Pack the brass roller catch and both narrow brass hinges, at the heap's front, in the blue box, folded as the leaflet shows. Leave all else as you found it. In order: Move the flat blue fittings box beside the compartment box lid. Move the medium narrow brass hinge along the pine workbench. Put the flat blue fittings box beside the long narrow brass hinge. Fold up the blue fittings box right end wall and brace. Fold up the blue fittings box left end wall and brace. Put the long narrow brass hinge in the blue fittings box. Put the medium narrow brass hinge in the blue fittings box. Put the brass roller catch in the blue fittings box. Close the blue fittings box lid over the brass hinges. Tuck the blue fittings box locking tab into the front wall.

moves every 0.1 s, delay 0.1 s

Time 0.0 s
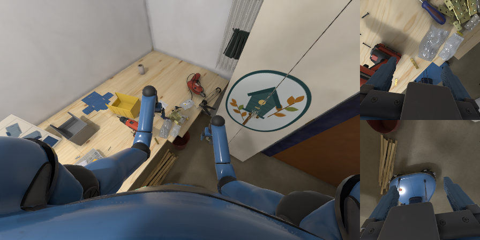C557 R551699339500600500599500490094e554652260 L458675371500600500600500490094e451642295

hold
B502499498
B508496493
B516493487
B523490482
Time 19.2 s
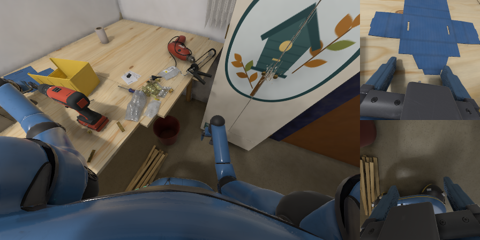C557 R551699339500600500600500490094e554652260 L283619376444562555571500571094e379599297

L502499507500499500500
L504498512500499499500
L503500512500499500500
L502502508
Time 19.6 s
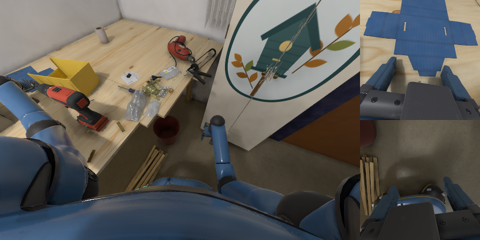C557 R551699339500600500600500490094e554652260 L284619379444562555570500572094e380598299

hold
L500502502500500500496
hold
hold
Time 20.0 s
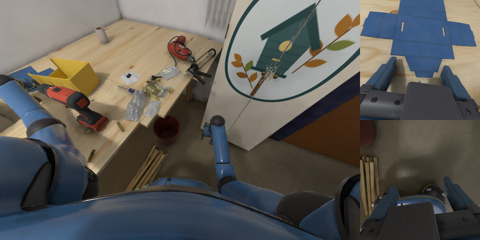C557 R551699339500600500600500490094e554652260 L284619380443562555569500572092e380597300

L500502501500500500496
hold
L499502500500500499496
hold
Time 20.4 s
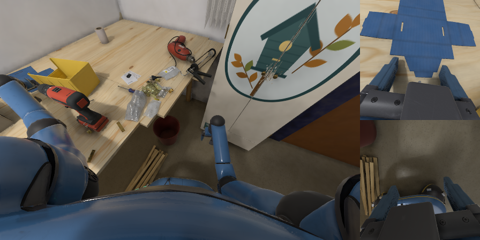C557 R551699339500600500600500490094e554652260 L284619380443562555569500572083e380597300

L500502501500500500496
hold
L500502501500500500496
hold
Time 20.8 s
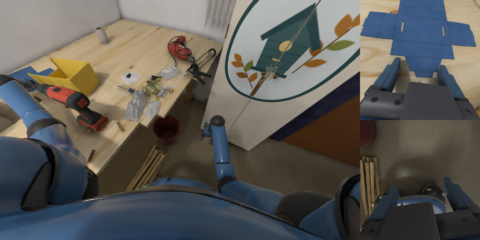C557 R551699339500600500600500490094e554652260 L284619380443562555569500572075e380597300

L499502500500500499496
hold
L500502501500500500496
hold
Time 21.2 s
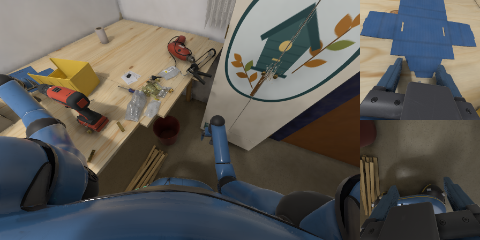C557 R551699339500600500600500490094e554652260 L284619380443562554569500572067e380597300

L500502501500500500496
hold
L500502501500500499496
hold
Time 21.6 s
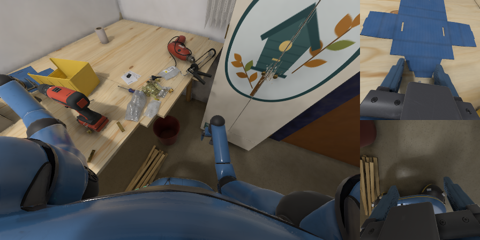C557 R551699339500600500600500490094e554652260 L284619380443562554569500572059e380597300

L500502501500501500496
hold
L500502501500500500496
hold
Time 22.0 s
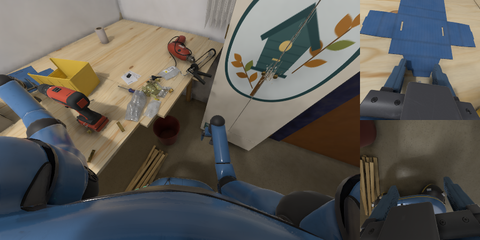C557 R551699339500600500600500490094e554652260 L284619380443562555569500572051e380597300

L500502500500500499496
hold
L500502501500500500496
hold
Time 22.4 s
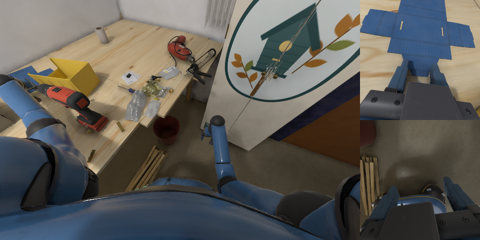C557 R551699339500600500600500490094e554652260 L284619380443562555569500572043e380597300

L500502501500500500496
hold
L500502501500500499496
hold
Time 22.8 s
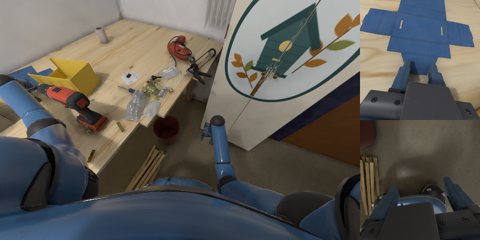C557 R551699339500600500600500490094e554652260 L284619380443561555569500572035e380597300

L500502500500500500496
hold
L500502501500500499496
hold
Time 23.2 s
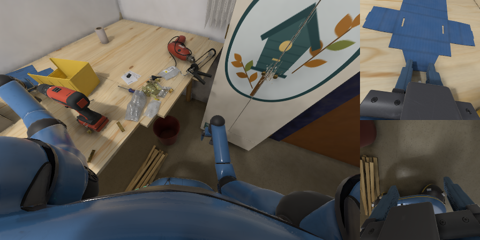C557 R551699339500600500600500490094e554652260 L284619380443561555569500572028e380597300

L501502501500501500496
hold
L500502501500500499496
hold
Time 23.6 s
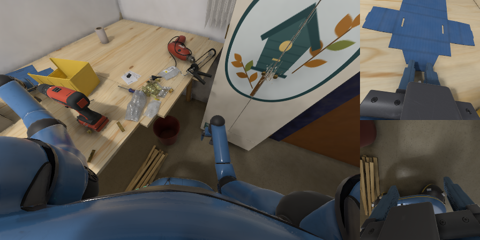C557 R551699339500600500600500490094e554652260 L284619380443561555569500572021e380597300

L500502501500500500496
hold
L501502501500500499496
hold
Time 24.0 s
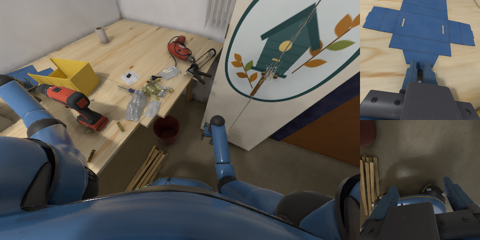C557 R551699339500600500600500490094e554652260 L284619380443561555569500572013e380597300

L500502501500500500497
hold
L501502501500501499497
L500502501
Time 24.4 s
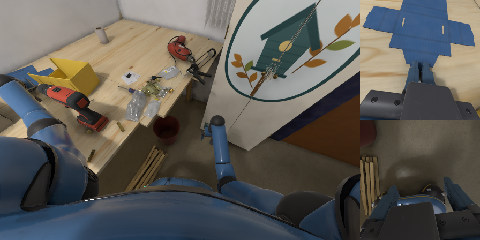C557 R551699339500600500600500490094e554652260 L284619380443561555569500572006e380597300

L500502501500500500497
hold
hold
hold
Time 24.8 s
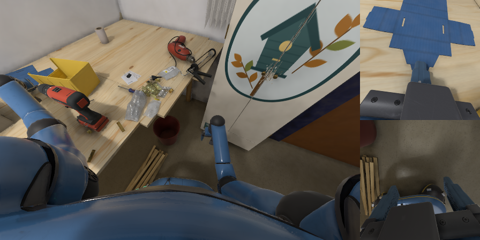C557 R551699339500600500600500490094e554652260 L284619380443561555569500572000e380597300

hold
L500502502500500499540
L500502502500500499540
L500502501500500500540
L500502501500501500540
L500502501500501499540
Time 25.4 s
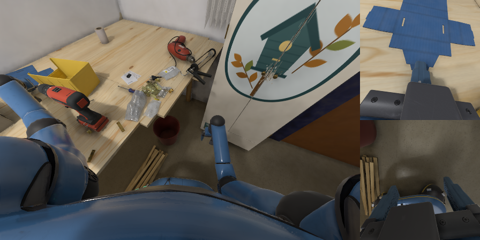C557 R551699339500600500600500490094e554652260 L284619380443561554569500572000e380597300

L500502502500500499538
hold
hold
hold
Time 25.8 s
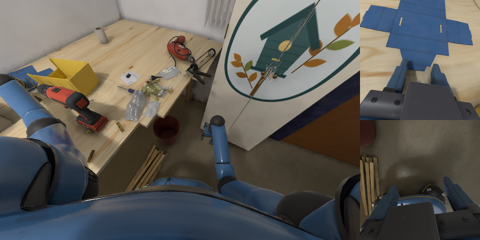C557 R551699339500600500600500490094e553652260 L284619381444562555569500572051e380597300

hold
L497501499500499500500
L495501500499498499500
L494501502498498498500
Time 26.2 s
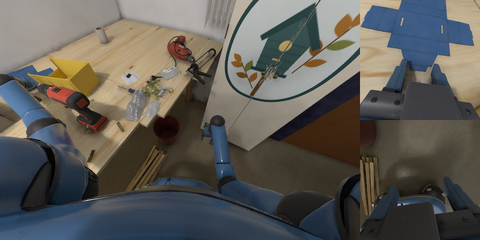C557 R551699339500600500600500490094e553652260 L284619380443562554569500573051e380597300

L495502503498499498500
L496502503
L497502502500500499500
L499502501
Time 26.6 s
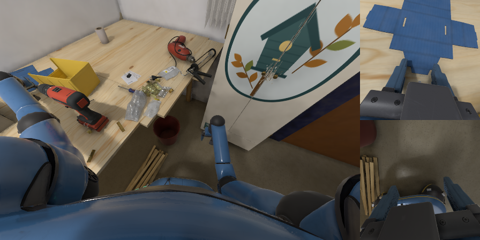C557 R551699339500600500600500490094e553652260 L282619381444565552567500574051e378590302

hold
L500502501500500500497
hold
hold
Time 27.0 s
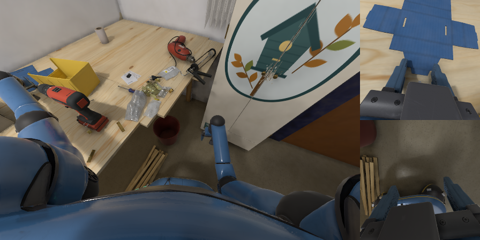C557 R551699339500600500600500490094e554652260 L282619381444565551567500574052e378589302

L500502501500500500496
L500502501500500500509
L499502501500500500497
hold
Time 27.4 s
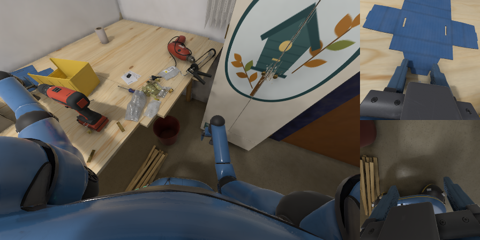C557 R551699339500600500600500490094e553652260 L282619381444565551567500574048e378589302

hold
hold
L500502501500500500497
hold
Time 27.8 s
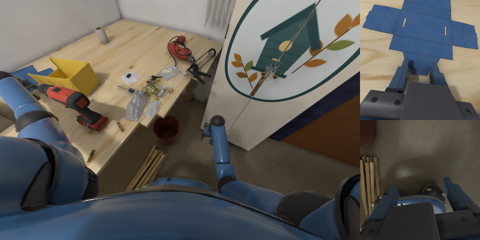C557 R551699339500600500600500490094e553652260 L282619381444565551567500574045e378589302

L500502500500501500497
hold
L499502500500500500497
hold
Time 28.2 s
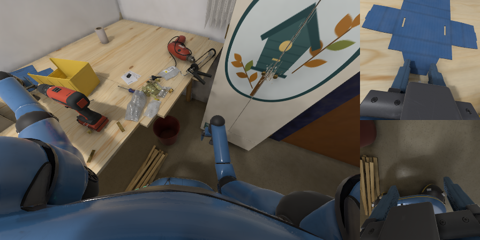C557 R551699339500600500600500490094e554652260 L282619381444565552568500574039e378589302

hold
L502502497500502499500
L508503489499505499500
L513503482498507498497
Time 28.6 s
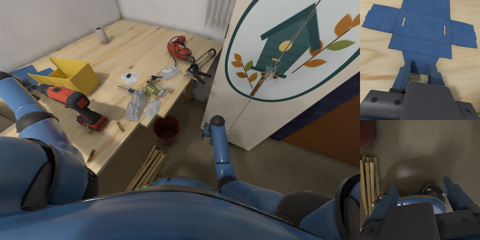C557 R551699339500600500600500490094e554652260 L282619381444565552568500573036e378591302

L515503479496508496500
L515503478494509495497
L514503481494509495500
L511503485495506496497
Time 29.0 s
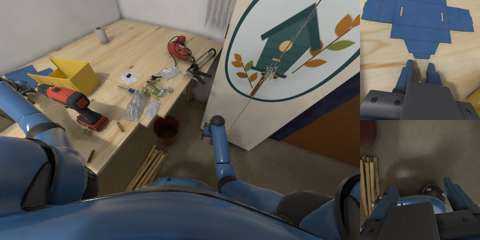C557 R551699339500600500600500490094e554652260 L288619373453569555576500565030e379600296

hold
L502503497499501499500
hold
L501503498499500499500
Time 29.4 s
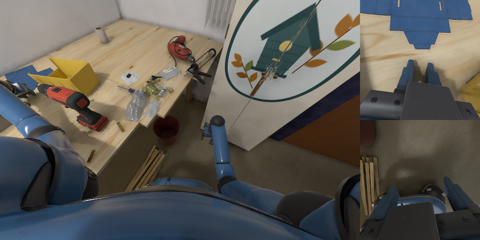C557 R551699339500600500600500490094e554652260 L291620370459573555580500560027e378601295

L499500500499499499527
L498496502500498500500
L494493508502495501500
L490494514503492503500
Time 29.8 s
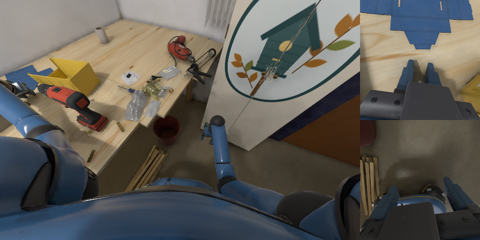C557 R551699339500600500600500490094e554652260 L291619370458573554579500561032e378601295

L488496517503490504500
L487499517504490503500
L488499515504492503500
L489500511503495503500
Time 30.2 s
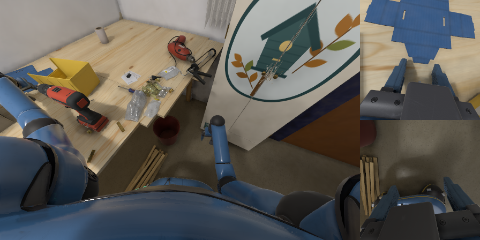C557 R551699339500600500600500490094e554652260 L286618377448568551570499571054e379595300

L492502509
L494504506
L496504503500500501500
hold
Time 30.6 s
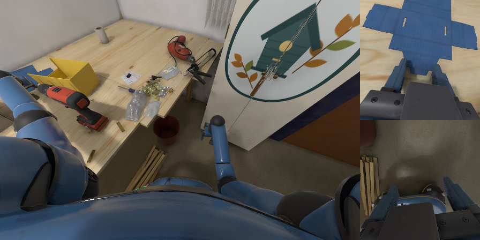C557 R551699339500600500600500490094e554652260 L282619381444566551567499574054e378587302

hold
L500501501501500500480
hold
L500501500500500500500
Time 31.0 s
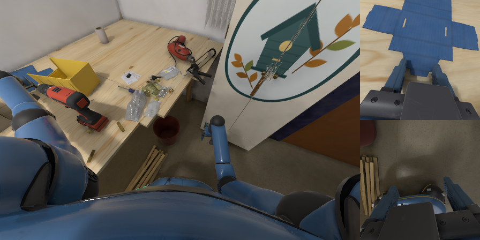C557 R551699339500600500600500490094e554652260 L281619382443565551567500575054e378587303

hold
hold
hold
hold
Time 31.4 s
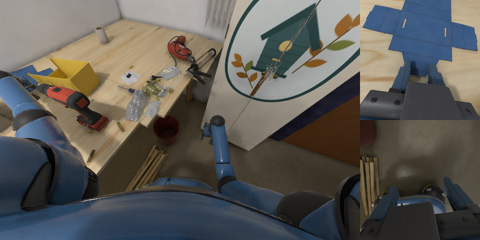C557 R551699339500600500600500490094e553652260 L281619382443565551567500575034e377587303

hold
L500503500
hold
hold
L500503500500500499513
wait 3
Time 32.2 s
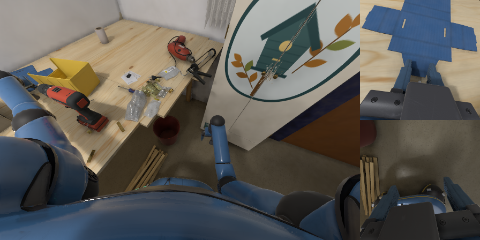C557 R551699339500600500600500490094e554652260 L281619382443565551567499575034e377587303

hold
hold
L500501499499500500500
L502501497498501499500
L503502497498501498500
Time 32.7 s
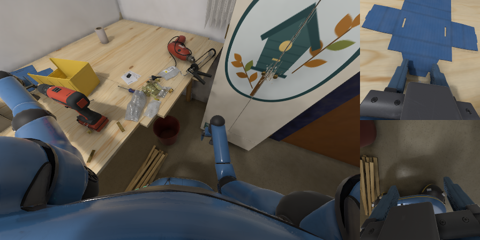C557 R551699339500600500600500490094e554652260 L281619382443565551567500575047e378587303

L502504498499500498500
L502505498
hold
L501505499499500499483
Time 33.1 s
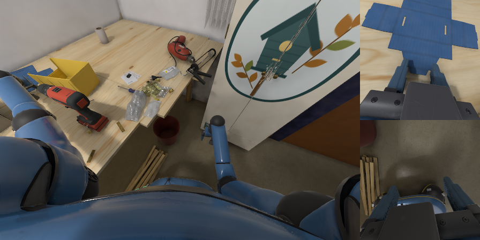C557 R551699339500600500600500490094e554652260 L282619381445566550567500574047e377587302

hold
hold
hold
hold
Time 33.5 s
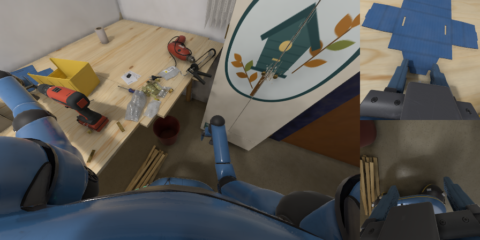C557 R551699339500600500600500490094e554652260 L282619381445566550567500574044e377587303

hold
hold
hold
L498505501500500499512
hold
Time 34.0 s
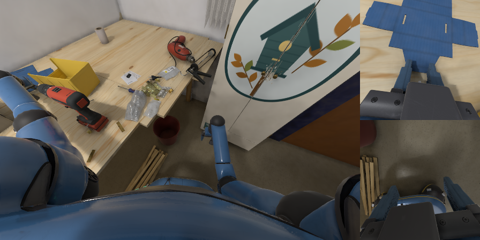C557 R551699339500600500600500490094e553652260 L282619381445567550567500574033e377588303

hold
hold
hold
L497505499
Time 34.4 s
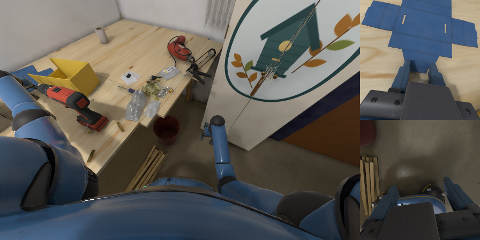C557 R551699339500600500600500490094e553652260 L283619381446567550568499574044e377587303

L496505500501500501500
L495504501
L496504502501500501490
hold
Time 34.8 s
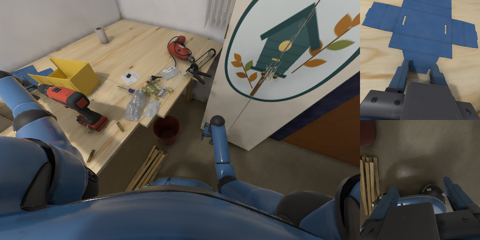C557 R551699339500600500600500490094e553652260 L282619381445567550567500574045e377587303

hold
L498504501
hold
hold
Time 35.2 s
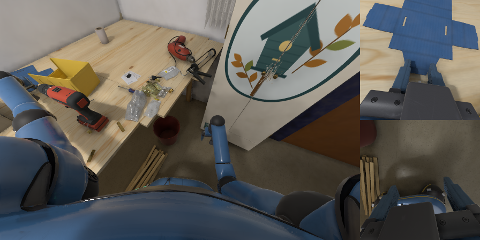C557 R551699339500600500600500490094e553652260 L282619381444566551567500574037e377587303

L503504498500499500500
L509504493500497500500
L515504489499496498500
L519504486498495496500
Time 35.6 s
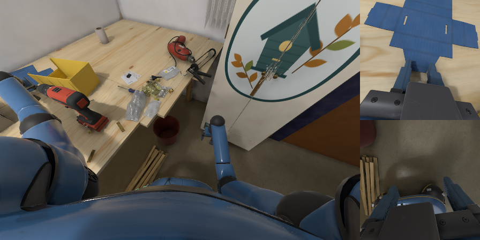C557 R551699339500600500600500490094e554652260 L283619380443565550566500575035e379594302

L522504483496495494500
L522504482494495492500
L521504482493494491500
L521505482493494490500
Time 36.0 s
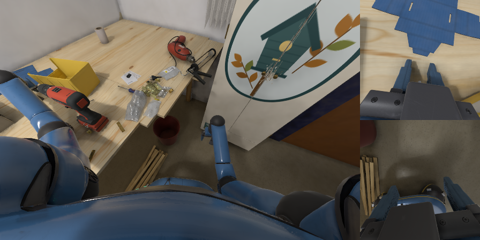C557 R551699339500600500600500490094e554652260 L292620373444571543560500580035e383603300

L520505484493495489500
L518505485493495489500
L514505489495496491500
hold
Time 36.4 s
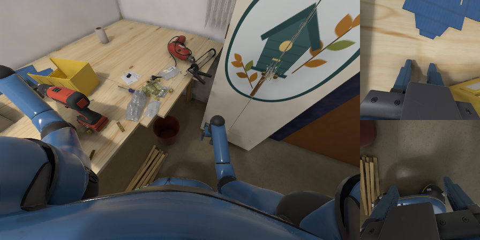C557 R551699339500600500600500490094e554652260 L299620367451581532554500584034e384604301

hold
L502504498
L502504498499499498500
hold
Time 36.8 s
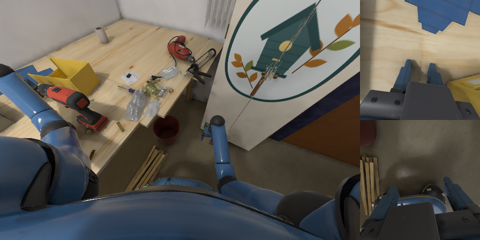C557 R551699339500600500600500490094e554652260 L301620366453583530553500585034e384604301

L499500501500500499515
L494494504501502501500
L486491510503505505500
L479493515504509508500
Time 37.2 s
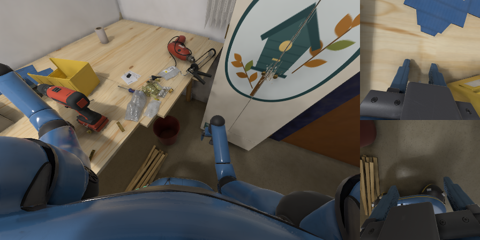C557 R551699339500600500600500490094e554652260 L299619367452582532555500583048e384602301

L475497518505511510500
L472496520506511511500
L474497518506510511500
L479498516505508509500
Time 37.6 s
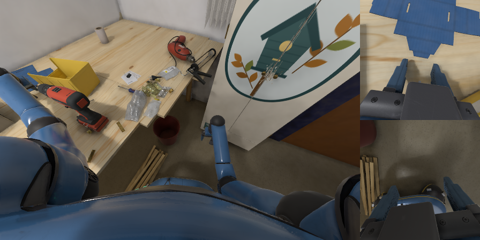C557 R551699339500600500600500490094e554652260 L288617375447572545567503574049e380596301

L485500513504506506500
L490502510503504504500
L493504503502501502500
L494504495501498501500
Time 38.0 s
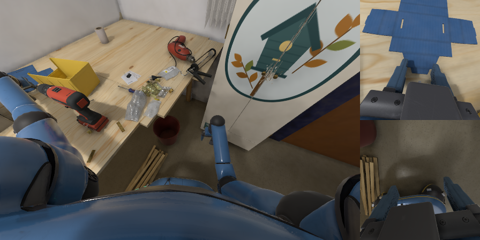C557 R551699339500600500600500490094e554652260 L282619380446565553573505569049e377589301

L494503489500495500500
L493502484500494500500
L491502482500493500500
L490502482500492500500
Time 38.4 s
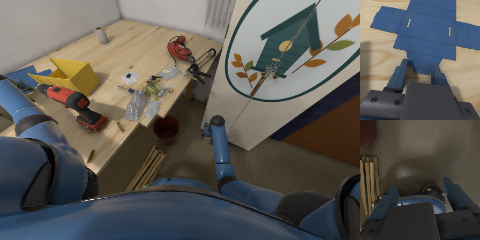C557 R551699339500600500600500490094e554652260 L279619375442565549567505574050e377591300

L490502482499492500500
L490502482499491500500
L489502483499491500500
L488502482499490500500
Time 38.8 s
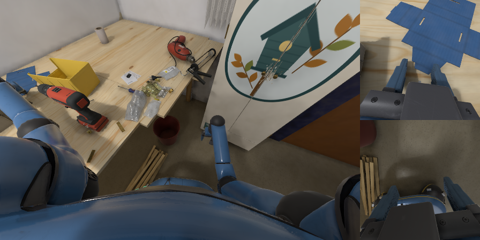C557 R551699339500600500600500490094e554652260 L275619368436564542558504582050e377594298

L487502482499489500500
L488502484499490500500
L492499490499493500500
L499494499500498500500
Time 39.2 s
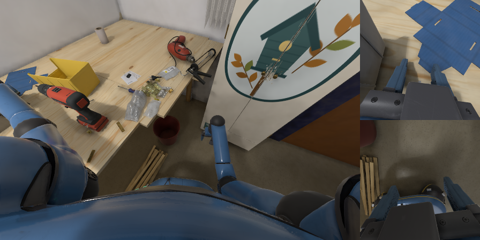C557 R551699339500600500600500490094e553652260 L270619361431565532545505589050e376593297

L506490510500504500500
L509490517500508500500
L510492521500510501500
L511496523500511500500
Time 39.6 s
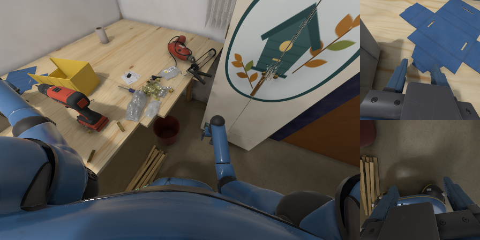C557 R551699339500600500600500490094e554652260 L272616365433565536551505586049e376591298

L510499522500510500500
L509498518500509500500
L507498513500506500500
hold
